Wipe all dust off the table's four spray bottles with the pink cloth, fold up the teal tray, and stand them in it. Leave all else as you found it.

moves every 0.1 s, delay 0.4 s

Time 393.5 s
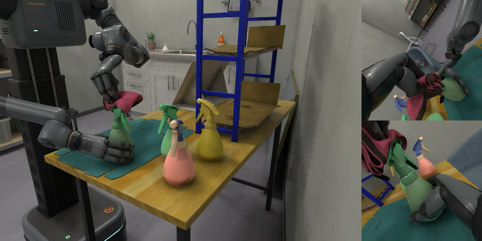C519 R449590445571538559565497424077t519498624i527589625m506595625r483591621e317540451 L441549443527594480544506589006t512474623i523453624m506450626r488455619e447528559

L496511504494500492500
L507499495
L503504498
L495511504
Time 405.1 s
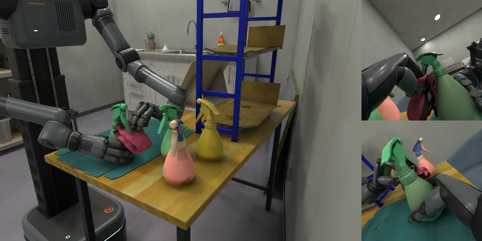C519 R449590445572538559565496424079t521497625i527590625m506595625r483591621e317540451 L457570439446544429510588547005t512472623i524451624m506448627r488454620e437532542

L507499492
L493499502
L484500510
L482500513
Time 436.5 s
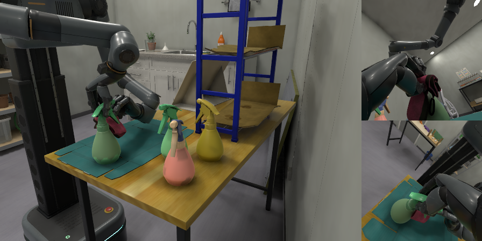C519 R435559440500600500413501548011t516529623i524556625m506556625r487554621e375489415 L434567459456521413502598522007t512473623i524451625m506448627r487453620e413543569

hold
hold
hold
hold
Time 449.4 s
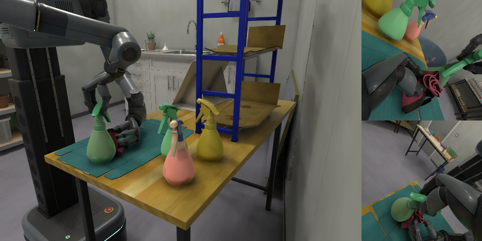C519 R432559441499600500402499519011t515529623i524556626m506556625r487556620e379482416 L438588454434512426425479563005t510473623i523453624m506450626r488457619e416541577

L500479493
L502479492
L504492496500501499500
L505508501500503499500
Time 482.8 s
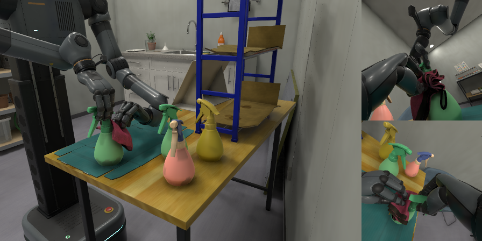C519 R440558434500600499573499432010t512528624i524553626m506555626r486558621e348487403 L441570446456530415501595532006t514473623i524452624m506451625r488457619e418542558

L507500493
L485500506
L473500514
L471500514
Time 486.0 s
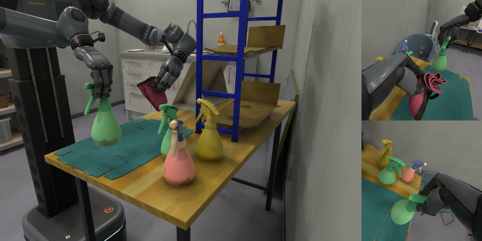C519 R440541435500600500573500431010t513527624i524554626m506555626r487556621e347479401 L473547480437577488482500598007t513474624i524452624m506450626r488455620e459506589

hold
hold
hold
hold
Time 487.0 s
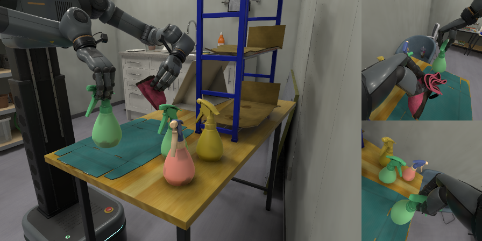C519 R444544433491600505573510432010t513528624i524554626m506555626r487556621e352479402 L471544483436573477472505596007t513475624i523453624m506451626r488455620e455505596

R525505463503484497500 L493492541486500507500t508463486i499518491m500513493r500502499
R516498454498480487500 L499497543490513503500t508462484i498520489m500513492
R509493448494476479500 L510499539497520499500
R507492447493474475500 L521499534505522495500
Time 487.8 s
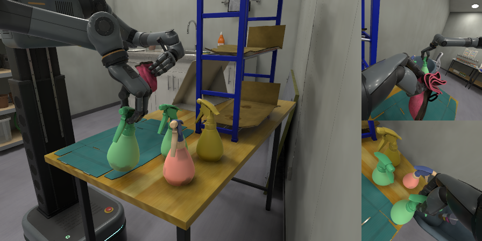C519 R467550404486599505595515472010t513528624i524554626m506555626r487557621e361481405 L470536513428553455462525589005t513473623i524452624m506450626r488456619e433508616

R499514500e500510503 L517498506510504493500t508463485
R498509501e501504501 Lt507465486i498520490m500512493
R499505501 Lt507468488i499518491m500511494
R500504500 Lt506475492i499513494m500509495r500499500
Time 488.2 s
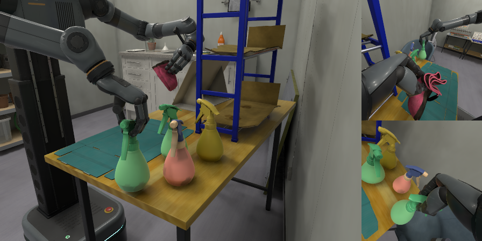C519 R469555395499600500599501485010t513528624i524554626m506555626r487557621e357483404 L486537520434573483480504598005t513473623i524452624m506451626r488456619e446500611

R500504500500500499500 Lt505481495i499509496m500507496r500498501
hold
hold
hold
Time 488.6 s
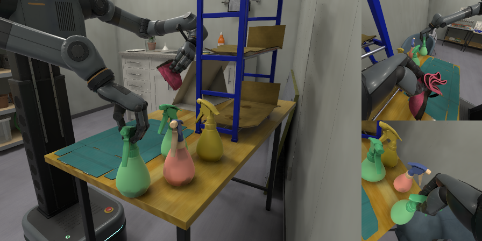C519 R469559396500600500599500485010t513527624i524554626m506555626r487556621e358486405 L488536521436576489482500598006t513474623i524452624m506451626r488456619e450497609

hold
hold
hold
L502500499
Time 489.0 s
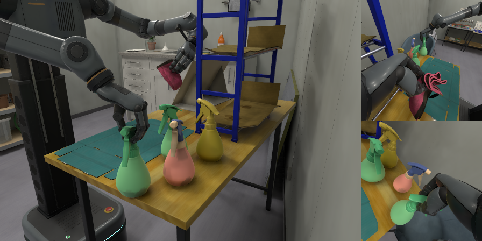C519 R468559395501600500599499485010t513527624i524554626m506555626r487557621e358486405 L488536521437576489482500598007t513474623i524452624m506450626r488454620e450497609

hold
hold
hold
R500500500
hold
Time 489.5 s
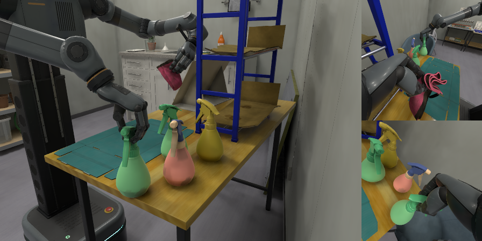C519 R469559395501600500599499485010t513527624i524554626m506555626r487557621e358486405 L489536521437576489482500598007t513474623i524452624m506450626r488454620e450497609

R501501499
Rt507542482
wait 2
R500500500
hold
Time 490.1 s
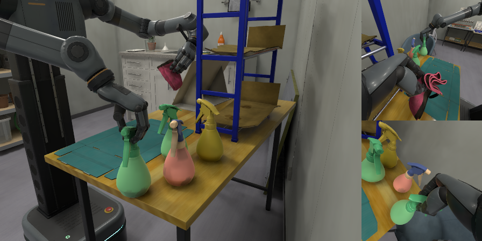C519 R469559395500600500599500485010t513527624i524554626m506555626r487557621e358486405 L489536521436576489482500598007t513474624i524452624m506450626r488454620e450497609

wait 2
Rt504529491i499484494m500490496r500497499
Rt501507499i500496499m500498499r500499500
Rt500499500i500501500m500501500r500501500
Rt500499500r500501500
Rt500499499i500503500m500502499r500502500
Rt501500499i501507501m500503499r500503500
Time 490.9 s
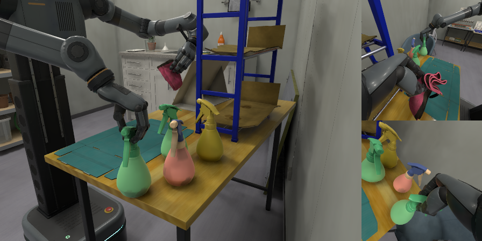C519 R469559395500600500599500485012t513526624i524554626m506555626r487557621e358486405 L489536521436576489482500598007t513474624i524452624m506450626r488454620e450497609

Rt502498499i501506498m500508499r499507500
Rt504494499i502518497m500512500r499511500
Rt503491500i502521497m500514500r499511500
Rt502494500i502516500m500511500r499510500
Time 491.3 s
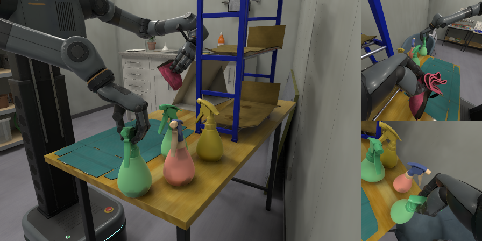C519 R469559395500600500599500485016t512523624i524553626m506557625r486559621e358486405 L489536521436576489482500598007t513474624i524452624m506450626r488454620e450497609

Rt501499500
Rt501503500
R500499500i500499500
R499497500t500502500
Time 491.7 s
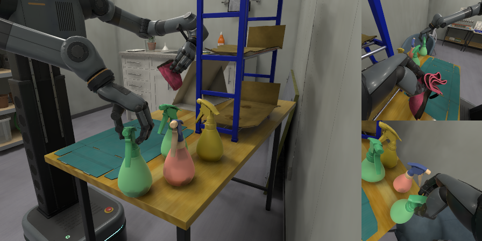C519 R469559395500600500599500485041t516516624i526574624m506572625r485572621e358486405 L489536521436576489482500598007t513474624i524452624m506450626r488454620e450497609

R499492500
R499483500
R500475501
R500471500
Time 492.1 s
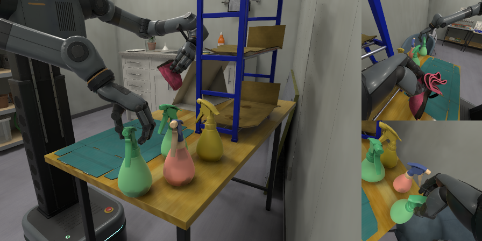C519 R469558395500600500599500485040t517519624i526575624m506575625r485575621e358486405 L489536521436576489482500598007t513474624i524452624m506450626r488454620e450497609

R500474500
R500484499
R500496501500500501500
R500500500
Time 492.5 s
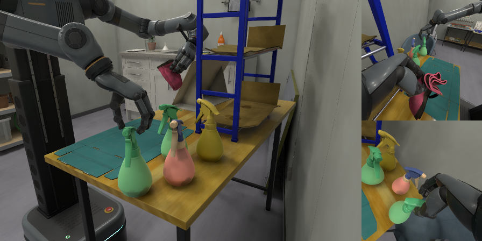C519 R468549396501600500599499485040t517519623i526575624m506575625r485575621e356481403 L489536521436576489482500598007t513474624i524452624m506450626r488454620e450497609

hold
hold
hold
hold
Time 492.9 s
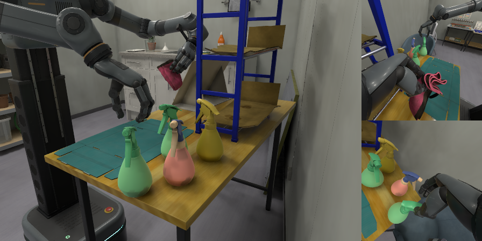C519 R468545396500600500599500485040t517519623i526575624m506575625r485575621e356480403 L489536521436576489482500598007t513474624i524452624m506450626r488454620e450497609

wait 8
R507494507496494503500t500495500i500505500m500505499r500505500
R515487516492487507500t500489500i501511500m500511499r499511500
R525479526488479512500t500488500i501511500m500512500r499512500
R531474533484474515500
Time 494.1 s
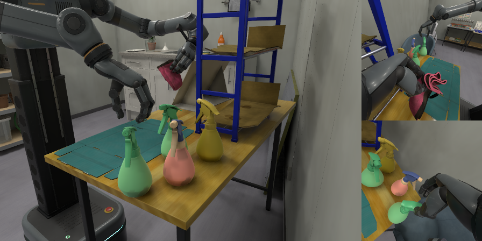C519 R468545395500600500599500485040t517519623i526575624m506575625r485575621e356480403 L489536521436576489482500598007t513474624i524452624m506450626r488454620e450497609

R534471536482471516500i500503500e555477530
R533472537482470516500e556478538 Le500500500
R532475536483472514500
R531481535485475510500 L499500500
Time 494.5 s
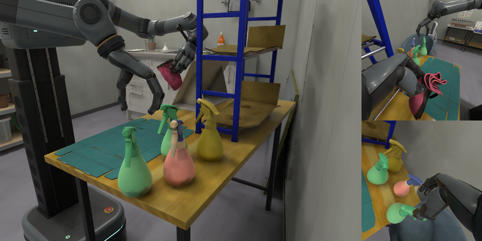C519 R474540401491599488600509502058t517510624i527584625m506584624r484584621e365476406 L489536521437576489482500598007t513474624i524452624m506450626r488454620e450497609

R532491533490479501500
R531504531495483492500
R531515529500487485500
R531523528504489479500e500518499
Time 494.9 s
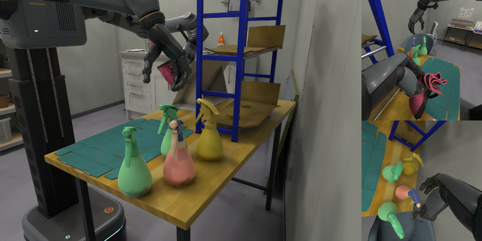C519 R488528416481588457586536536065t517506623i527587625m506588625r484588621e388468422 L489536521436576489482500598007t513474624i524452624m506450626r488454620e450497609

R532527528506490476500
R531527527506491477500
R525523523505493481500
R518516517504495485500
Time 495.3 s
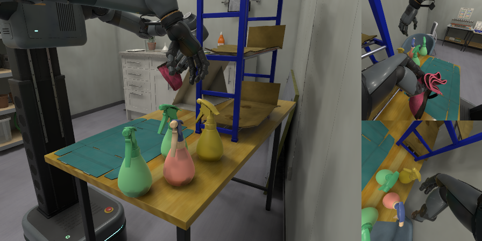C519 R504530431504584446577531556065t517506623i527587625m506588625r484588621e396472432 L489536521436576489482500598007t513474624i524452624m506450626r488454620e450497609

R509508509502497491500
R502503502
hold
hold
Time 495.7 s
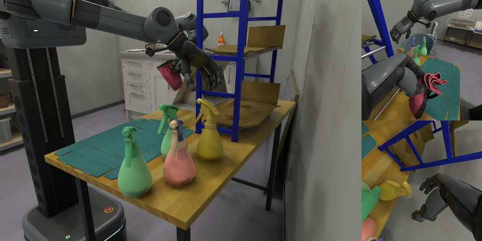C519 R517540442535582455575505566065t517506623i527587625m506588625r484588621e396483434 L489537521436576489482500598007t513474624i524452624m506450626r488454620e450497609

R503510501t500502500i500498500m500499500r500499500
R506521503t500506500i499494500m500495500r500495500
R506529504
R505530503500501500500t500505500i499495500m500495500r500495500
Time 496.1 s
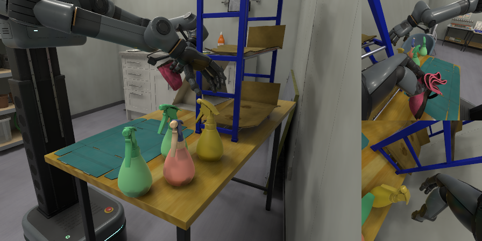C519 R519541443540581456574500568065t517506623i527587625m506588625r484588621e396484435 L489536521436576489482500598007t513474624i524452624m506450626r488454620e450497609

R502527501t500504500i500495500m500495500r500495500
R501521500t500504500i500495500m500495500r500495500
R500517500t500504500i500495500m500495500r500495500
R500512501t500504500i500495500m500495500r500495500
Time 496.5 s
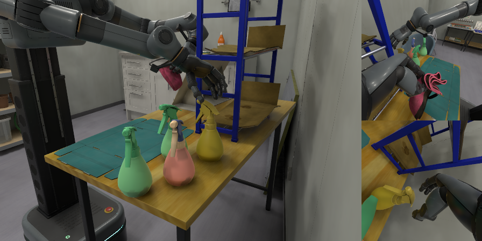C519 R521551444540581457574500567055t517511624i527581625m506583625r484583621e399490444 L489536521436576489482500598007t513474624i524452624m506450626r488454620e450497609

R500506500t500504500i500495500m500495500r500495500
Rt500504500i500495500m500495500r500494500
Rt500504500i500495500m500495500r501494500
R499499500t500504500i500495500m500495500r501494500
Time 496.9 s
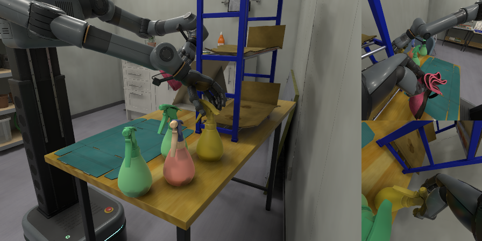C519 R521559445539581456574500567046t517515624i526576625m506578625r485578621e401493450 L489536521437576489482500598007t513474624i524452624m506450626r488454620e450497609

Rt500504500i500495500m500495500r501494500
Rt500504500i500495500m500495500r501494500
R500500500t500504500i500495500m500495500r501494500
Rt500505500i500495500m500495500r501494500
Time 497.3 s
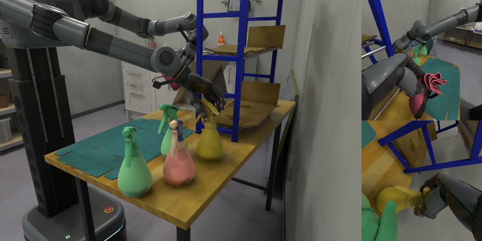C519 R522560445539581456574500567035t517519624i526570625m506572625r485571621e401494452 L489536521436576489482500598007t513474624i524452624m506450626r488454620e450497609

Rt500505500i500495500m500495500r501494500
Rt500505500i500495500m500494500r501494500
Rt500505500i500495500m500494500r501494499
Rt500499500i500495500m500494500r500499499
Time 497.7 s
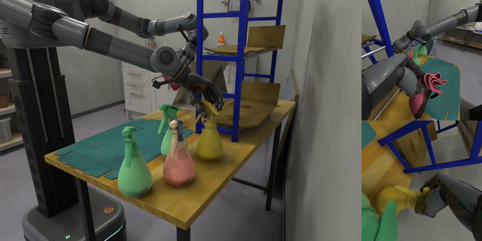C519 R521560445539581456574500567023t517525624i525563625m506565625r486563621e401494451 L489536521436576489482500598007t513474624i524452624m506450626r488454620e450497609

Rt500503499i500499499m500499499r500498499
Rt501517495i499493497m500497498r500497499
Rt503531489i499487494m500494496r500497499
Rt504533487i499484493m500492496r500495498
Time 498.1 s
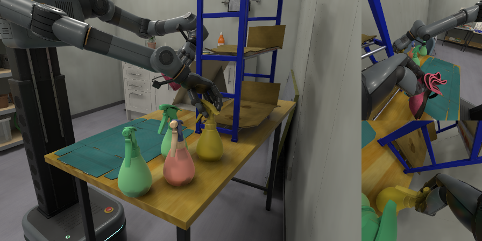C519 R521560445539581456574500567015t517528624i525559625m506559625r486558622e401494451 L489536521436576489482500598007t513474624i524452624m506450626r488454620e450497609

R500498500t503528490i499485494
R500489500t503526491i499486495 L497501498500501499500
R500476500r500496498 L494503496500503498500
R500460500t503529489i499483493m500491496r500496498e496478471 L492504495500504498500
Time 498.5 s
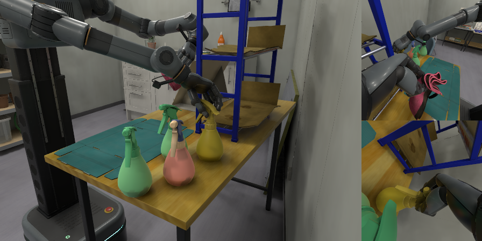C519 R521560445539581456574500567012t517530623i524557624m506558625r486558621e401494451 L489536521436576489482500598007t513474624i524452624m506450626r488454620e450497609

R500448500t503532486i498481491 L491504494500504498500
R499444500t503535484i498479490m500489495 L491504494500503498500
R500444500 L491505494500504497500
R500445500 L489507492500505497500
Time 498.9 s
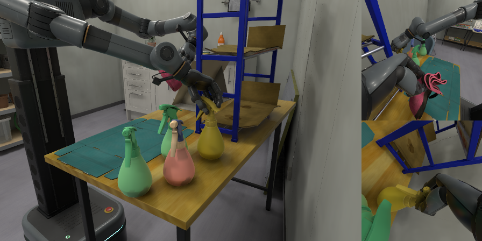C519 R522554445539581456574500567011t518530624i524558625m506558625r487557621e399489443 L488538520437577490485500599007t513474624i524452624m506450625r488454620e450498608

R500445500 L487508490499506497500
R497447500503500501500e496472491 L486509490500507496500
R491450502506502502500e495474489 L485508490500507496500
R481455504513504504500e487478482 L486507490500505496500
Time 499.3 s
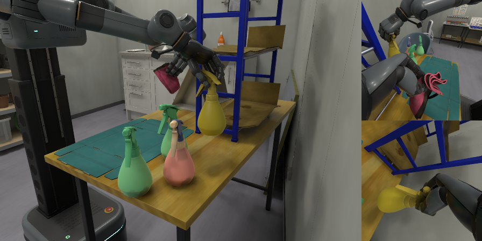C519 R521531445540581456574500567011t517531623i524558625m506558625r486558621e398477435 L484540517440580494491501600007t513474624i524452624m506450625r488454620e450499607

R471462505520506506500e482484476 L487507489500504497500
R462471505525506507500e474493470 L489507488500504498500
R456476505527505507500e468497467 L490506487500504498500
R452486503523500506500 L490506488500503498500
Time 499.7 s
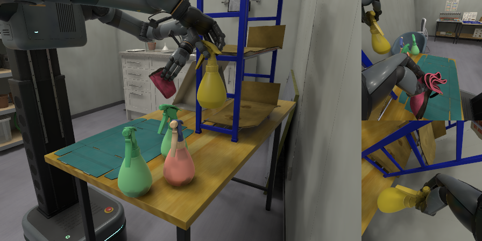C519 R519509446537584461575497566011t517531623i524558625m506558625r486558621e395466429 L478544513444583499500501600007t514474624i524452624m506451625r488454620e451501606

R450494500516492503500 L490505488500502498500
R448503496508484498500 L493503487500500499500
R448511494501479495500 L496501485500498501500
R450518493497479494500 L498501484500497502500
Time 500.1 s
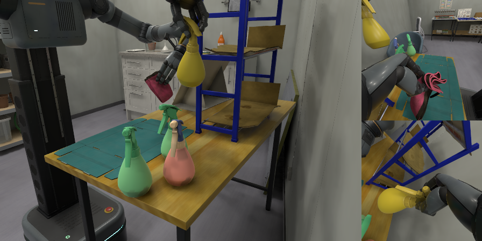C519 R502498449527596490581483557011t517531623i524558625m506558625r486558621e381465416 L474547508446584502506501600007t514474624i524452624m506451625r488454620e452504603

R455524495495483494500e462514486 L499501484500497502500
R460533498493490495500e463510489 L500501484500496502500
R464539500490496496500 L500500484500496502500
R467544502489501496500 L500499483500495503500
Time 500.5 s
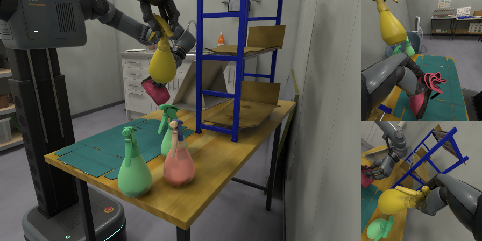C519 R480500447531595504564476573011t517531623i524557625m506558625r486558621e363472405 L471548502446584502506501600007t514474624i524452624m506451625r488454620e453507599

R470545502488503496500 L502498483500494503500
R470547503488504496500 L503498483500493503500
R470546503488504496500 L503497482500493503500
R470547504488504495500 L502498485500494503500
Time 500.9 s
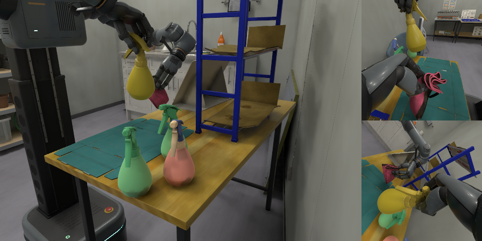C519 R465512446538593498553480583011t517531623i524558625m506558625r486558621e351475401 L471549496444583500501501600007t514474624i524452624m506451625r488454620e454508596

R471548504488504495500 L501499487500495502500
R477544503490503496500 L501498489500496502500
R485537502493502497500 L501498491500497502500
R493530501 L501499492500497502500
